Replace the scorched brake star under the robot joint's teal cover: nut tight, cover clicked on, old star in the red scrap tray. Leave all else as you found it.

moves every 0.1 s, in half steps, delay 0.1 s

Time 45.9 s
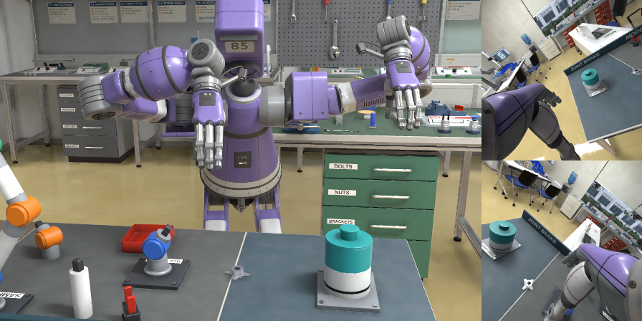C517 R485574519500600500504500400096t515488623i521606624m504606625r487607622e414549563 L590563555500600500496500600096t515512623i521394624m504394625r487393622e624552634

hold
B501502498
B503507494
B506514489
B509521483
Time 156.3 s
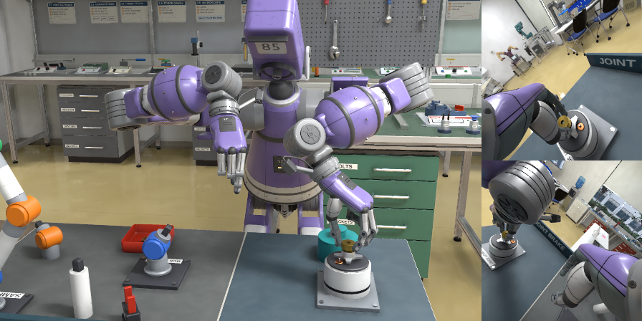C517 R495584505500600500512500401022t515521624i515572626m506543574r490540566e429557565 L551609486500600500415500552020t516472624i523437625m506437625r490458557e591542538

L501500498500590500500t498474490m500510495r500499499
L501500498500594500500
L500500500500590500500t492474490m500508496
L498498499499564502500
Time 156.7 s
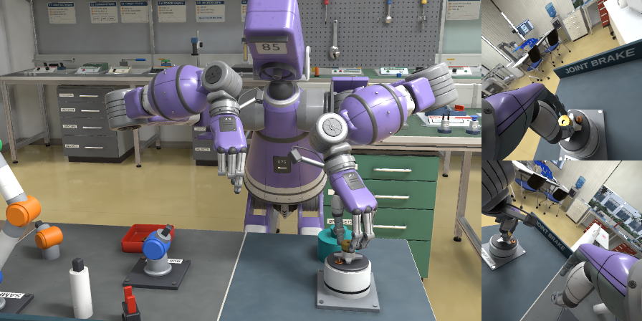C517 R496584505500600500512500401022t515521624i515572626m506543574r490540566e429557564 L551609486500600501463500593019t522471624i523436625m505439624r490457556e607543543

L498498499499526502500t489476491i499513496
hold
L497498497t487476491m501507497
L500500500500500500500
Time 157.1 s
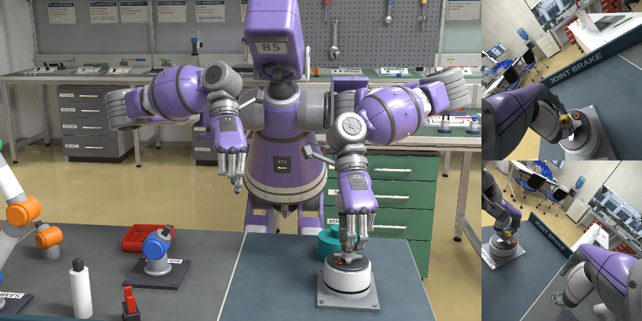C517 R496584505500600500512500401022t515521624i515572626m506543574r490540566e429557564 L552609486500600500489500599018t523470624i523435625m505440624r490457555e614545546

Lt486476490
hold
Lt485476490
hold
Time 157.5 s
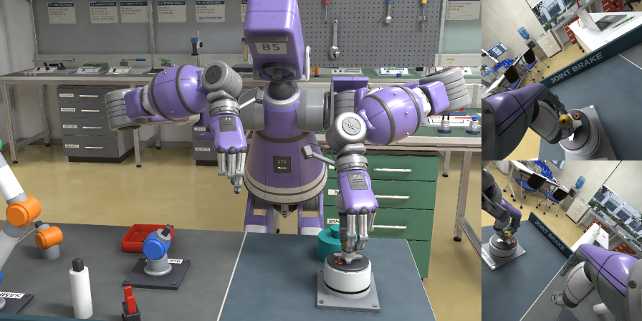C517 R496584505500600500512500401022t515521624i515572626m506543574r490540566e429557564 L552609486500600500488500599018t521471624i523435625m506439624r490457555e614545546

Lt491483494i500509497m500505498
Lt498495499i500503500m500502500
Lt502500500i500499500m500499500
Lt501501500i499499500
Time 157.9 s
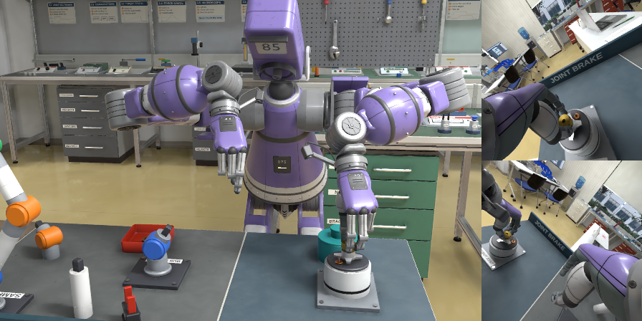C517 R496584505500600500512500401022t515521624i515572626m506543574r490540566e429557564 L552609486500600500488500599019t520471624i524435625m506439624r490457555e614545546

L498500499t500501500i499498500m500498500
L498492499t499502500i500498500m500497500
L499482502t498506500i500494500m500491500r500501502
L500470500t495508500m501488500r500502506
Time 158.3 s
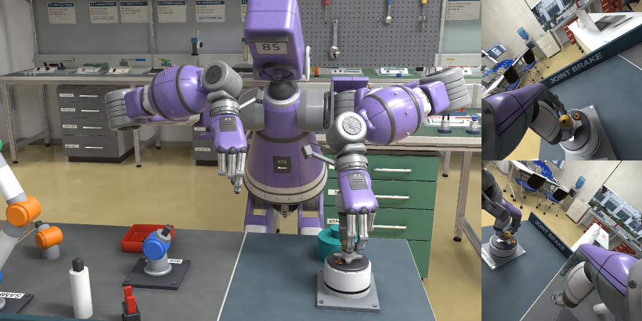C517 R496584505500600500512500401022t515521624i515572626m506543574r490540566e429557564 L552609486500600500489500599024t522474624i523432626m505437625r490457555e614545546

L500466500500508500500t495505500m501491501r500503507
L500478500500536500500t496502500i501499500m501496501r500502507
L500492500500566500500r500501505e543516524
L502500501500580500500t498500500m500501500e541522522
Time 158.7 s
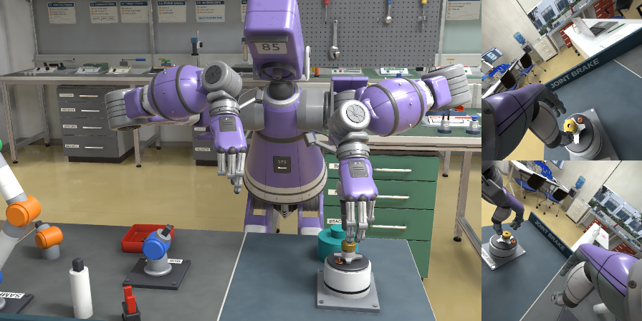C517 R495584505500600500512500401022t515521624i515572626m506543574r490540566e429557564 L551603486500600500500500600038t517480624i523427626m506426625r490460562e617544548

L502498501500576500500t499503500i500496500m500498500r500500502
L502490501499550502500t499506500i500493500m500494500
L502482507499530502500
L501486527500522500500
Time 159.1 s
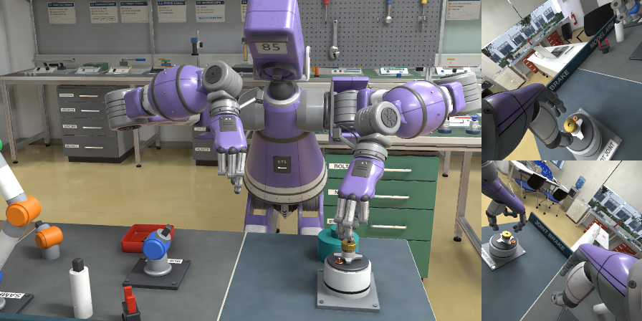C517 R496584505500600500512500401022t515521624i515572626m506543574r490540566e429557564 L552602486500600500549500587043t515482624i524424626m507424625r490460566e624548552

L501492548500526500500e527504523
L502498562500532500500e529504528
L504500569503536500500
L504502572503536500500
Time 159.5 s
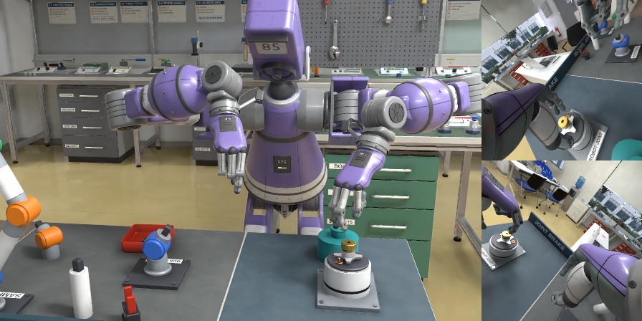C517 R496584505500600500512500401022t515521624i515572626m506543574r490540566e429557564 L552600495500600499565501576050t515486624i524420626m507420625r490460566e629549557

L503500574500536500500
L503500574500536500500
L504504572503536500500
L504514564503532500500e522514524
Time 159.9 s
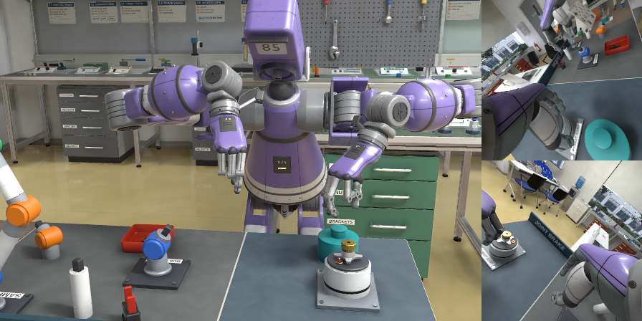C517 R496584505500600500512500401022t515521624i515572626m506543574r490540566e429557564 L553600511500600499583501555050t515486624i524420626m507420625r490460566e636553564

L501528551503528500500e517514517
L501540533500518500500e509512511
L501548517500508500500
L500542506
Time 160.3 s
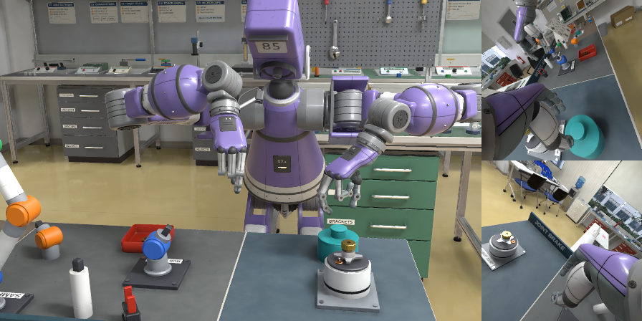C517 R496584505500600500512500401022t515521624i515572626m506543574r490540566e429557565 L553605522500600499593500538050t515486624i524420626m507420625r490460566e640556568

L500534500
L500520500
hold
hold
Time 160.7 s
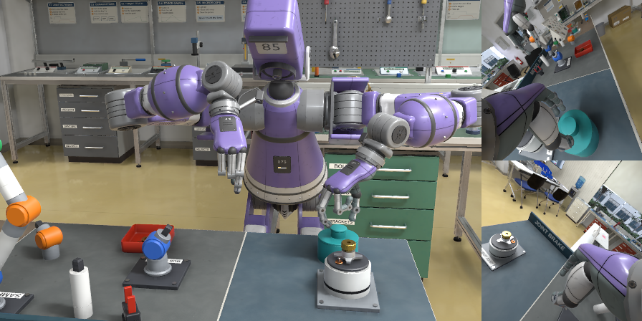C517 R496584505500600500512500401022t515521624i515572626m506543574r490540566e429557564 L553612523500600500593500537050t515486624i524420626m507420625r490460566e640558567

L500500500t500498500i500501500m500501500
L500514500t500493500i500506500m500506500
L499528502t500487500i500512500m500512500
L499532502i500512500m500512500
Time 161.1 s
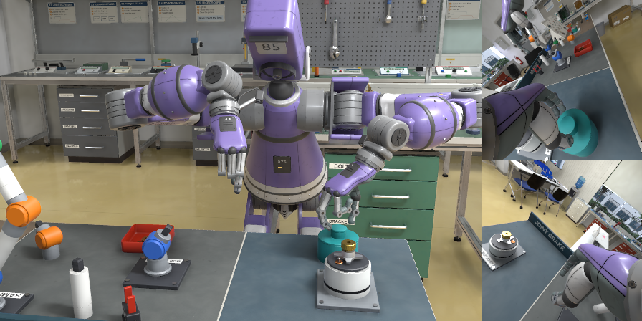C517 R496584505500600500512500401022t515521624i515572626m506543574r490540566e429557564 L553614523500600500593500537043t515482624i524424626m507424625r490460566e640559567

L499528502t500499500i500502500m500502500
L502520501501502498500t501494499i499502499m500502499r500500499
Lt502483496i499507498m499506497r500500497
Lt503475493i498512497m499511496
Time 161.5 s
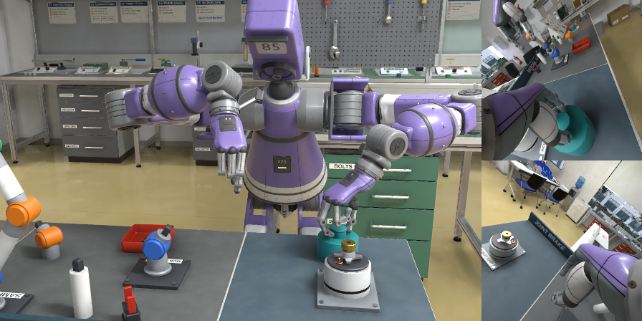C517 R496584505500600500512500401022t515521624i515572626m506543574r490540566e429557565 L553619523500600500593500536032t515476624i524430625m507429625r490460566e640561567

Lt502477493m499511496r500500497
Lt502477493i498513497m500513496r500500497
hold
L500498500r500500497
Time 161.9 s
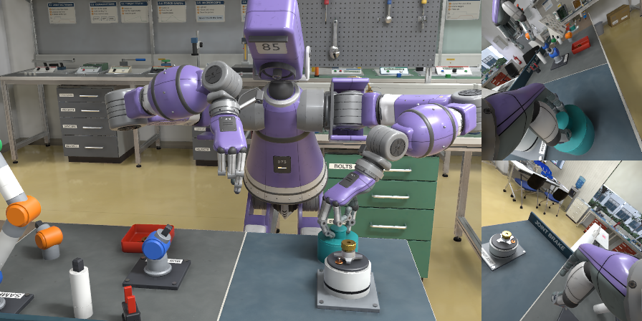C517 R496584505500600500512500401022t515521624i515572626m506543574r490540566e429557564 L553619523500600500593500536029t515474624i523431625m506431625r490460561e640561567

L500488500r500499497
L500470500500496500500
L500446500499490502500
L498426499499484502500t501476492m500511496r500499498e504474511
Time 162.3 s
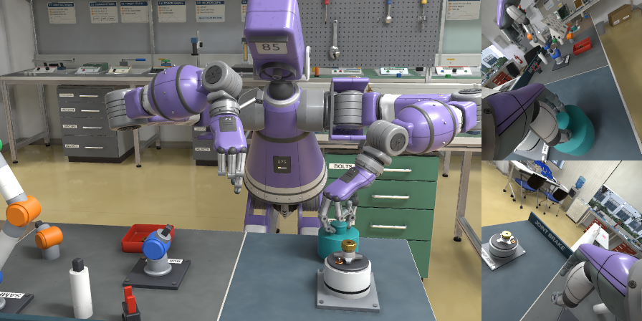C517 R496584505500600500512500401022t515521624i515572626m506543574r490540566e429557564 L553615523500600500592500538029t515475624i523431625m506431625r490459558e640560567

L500412497500480500500
L499406492501478498500
L498414472501476498500r500499499e485480484
L496424449500472500500e477486472
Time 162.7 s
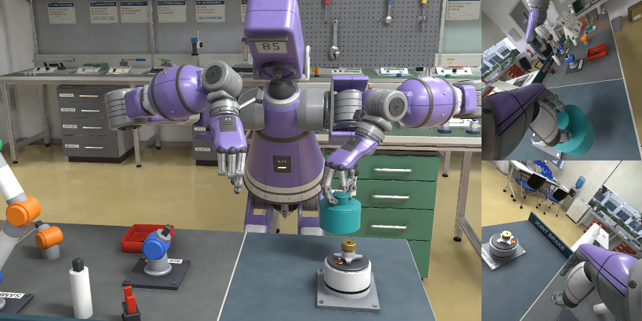C517 R496584505500600500512500401022t515521624i515572626m506543574r490540566e429557565 L553596522500600500585500552029t515474624i523431625m506430625r490458557e640554569

L494452427500472500500
L494474411500476500500
L495490404500476500500
L494500405498478499500
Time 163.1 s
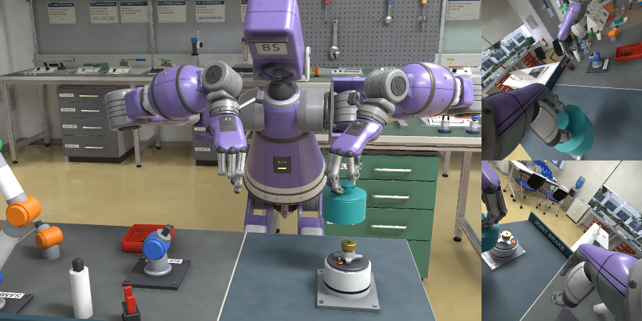C517 R496584505500600500512500401022t515521624i515572626m506543574r490540566e429557564 L552587505500600501574499568029t515474624i523431625m506430625r490457556e633551561

L494504411497480500500e459490462
L496506425497484500500e467492471
L496512452497490500500e477498481
L498520477
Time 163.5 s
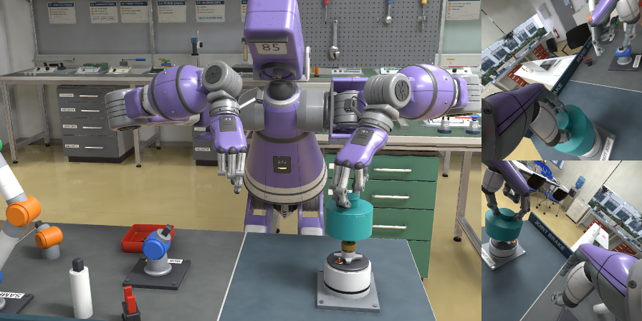C517 R496584505500600500512500401022t515521624i515572626m506543574r490540566e429557564 L551587488500600500564500577029t515474624i523431625m506430625r490457556e625549553

L502516491500498500500
hold
hold
hold
L499510502497500500500
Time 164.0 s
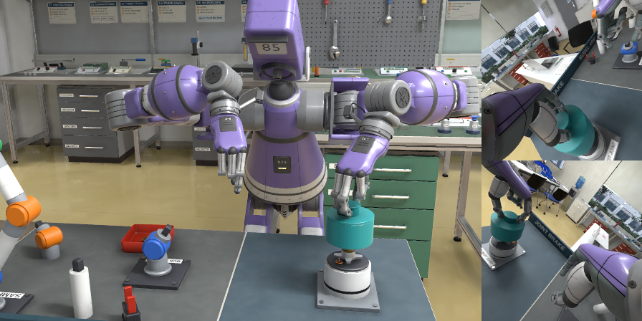C517 R496584505500600500512500401022t515521624i515572626m506543574r490540566e429557564 L551590486500600501563500578029t515474624i523431625m506430625r490457556e624550552

L499524502
L500540500
L501548498
L500544500
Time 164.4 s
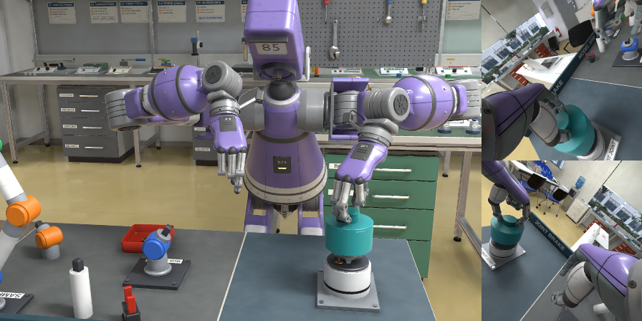C517 R496584505500600500512500401022t515521624i515572626m506543574r490540566e429557564 L551595486500600499563501578029t515474624i523431625m506430625r490457556e624552552

L499530502
L500522500
L500518500
L500514500e498500499
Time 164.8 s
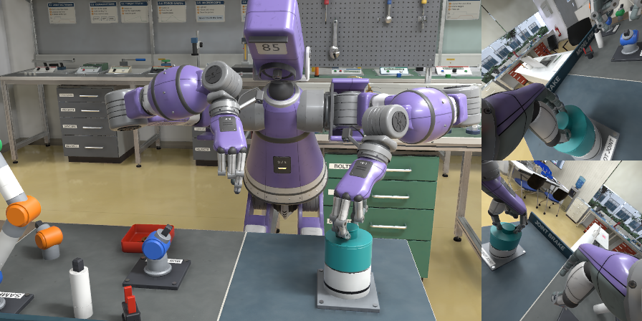C517 R496584505500600500512500401022t515521624i515572626m506543574r490540566e429557564 L551603486500600499563501578029t514475624i523431625m506431625r490457556e625555551

L498520499e498500499
L498524499
L501528498
hold
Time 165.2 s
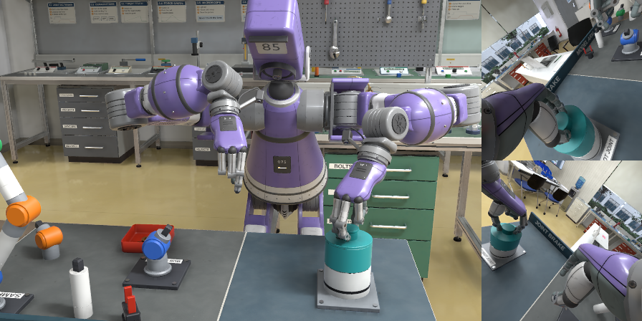C517 R496584505500600500512500401022t515521624i515572626m506543574r490540566e429557564 L551603486499600498563502578028t514475623i523432625m506431624r490457556e625555551

L501528498
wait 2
L501534498
L501538498
L501538498
hold
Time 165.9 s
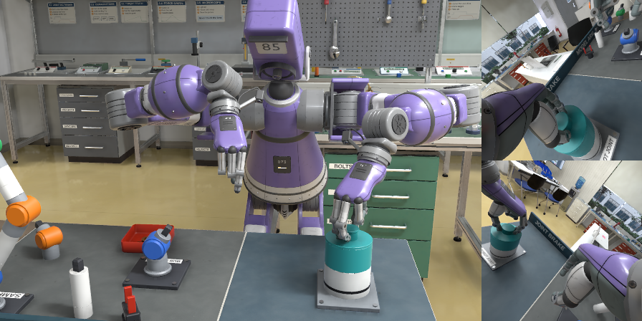C517 R496584505500600500512500401022t515521624i515572626m506543574r490540566e429557564 L551603486499600498563502578028t514476623i523433625m506432624r490457556e625555551

hold
L500520500t502487498i499505499m500506499
L498504499t500499500i500500501m500500501
L498500499t500501500i500499500m500499500
L499500502t500501500i500498500m500498500
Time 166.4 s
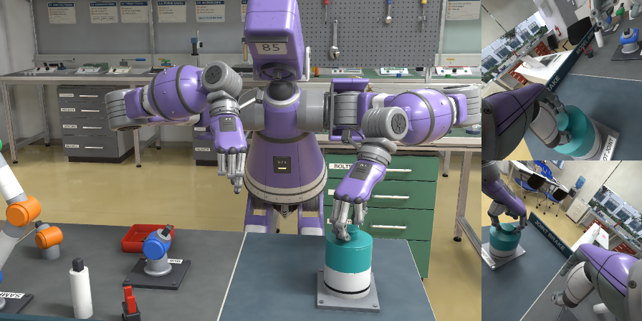C517 R496584505500600500512500401022t515521624i515572626m506543574r490540566e429557564 L550603486500600500563500578031t514478624i523432625m506431625r490457556e625555551

L499492502t500501499i500498499m500497499
L500478500t500502500i500497500m500497500
L500460500t501509500i500491500m500491500r500501504
L499446502t501511501i500489501m500490501r500502506e495472503
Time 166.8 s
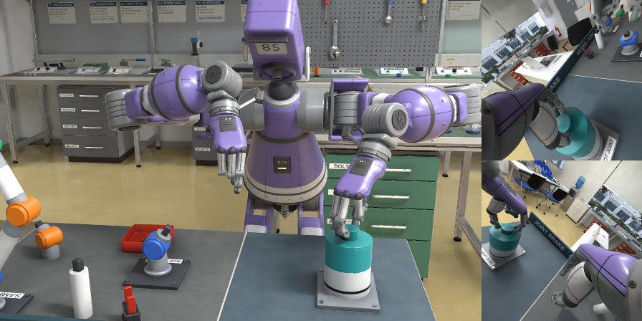C517 R496584505500600500512500401022t515521624i515572626m506543574r490540566e429557564 L550600486500600499563501578036t514480623i523429625m506428624r490457556e625554551

L500426503t501508501r500503507
L506414508t501503500r500501505
L522418524r500500504
L540436542t500499500
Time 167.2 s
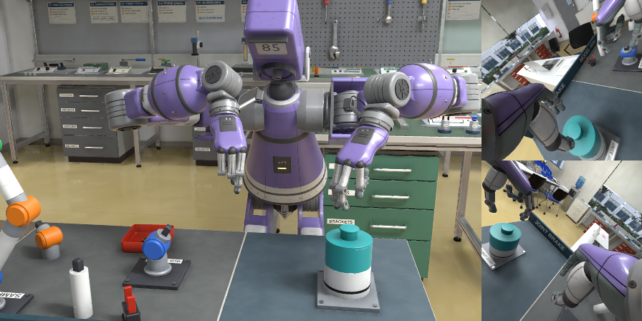C517 R496584505500600500512500401022t515521624i515572626m506543574r490540566e429557564 L551584487500600499563501578055t515489624i523419626m506419625r490460564e624548552

L553466561r500500502
L562488572
L565496571
L558500565e550534556
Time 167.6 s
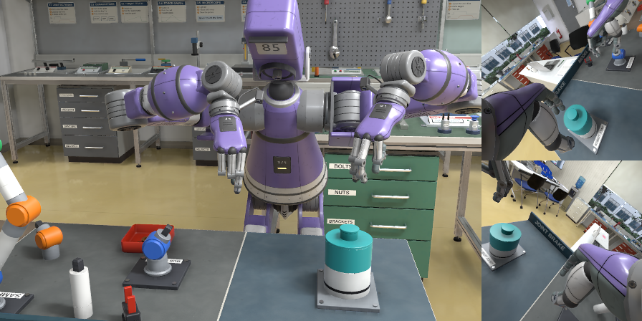C517 R496584505500600500512500401022t515521624i515572626m506543574r490540566e429557564 L563577501500600499563501578054t515488624i523419626m506418625r490460566e634549563

L544502550e536534541
L528502532
L514502515
hold
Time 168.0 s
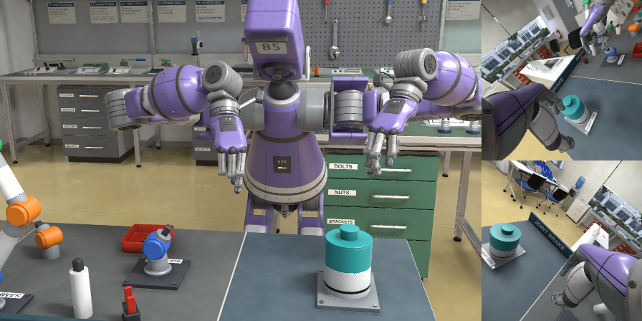C517 R496584505500600500512500401022t515521624i515572626m506543574r490540566e429557565 L572577511500600499563501578054t515488624i523419626m506418625r490460566e642555572

L500500500
hold
L500500500
hold
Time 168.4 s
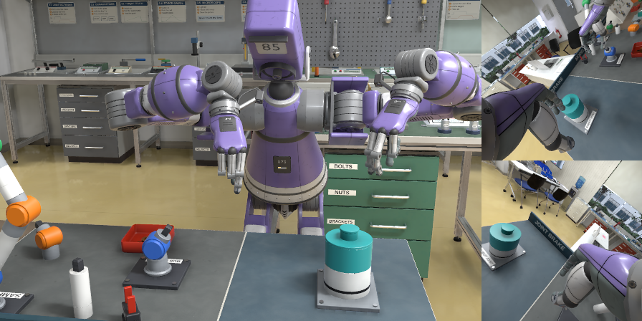C517 R496584505500600500512500401022t515521624i515572626m506543574r490540566e429557564 L572577511500600499563501578054t515488624i523419626m506418625r490460566e642555573

hold
hold
hold
hold
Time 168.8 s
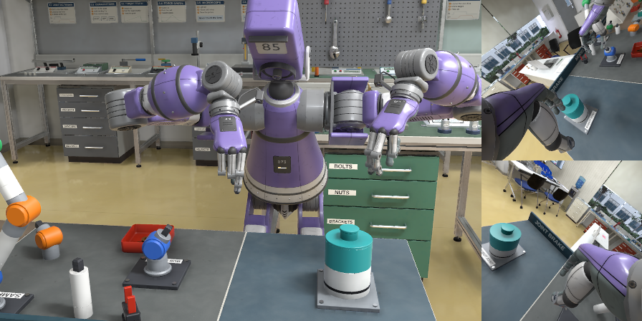C517 R496584505500600500512500401022t515521624i515572626m506543574r490540566e429557564 L572577511500600499563501578054t515488624i523419626m506418625r490460566e642555573

done
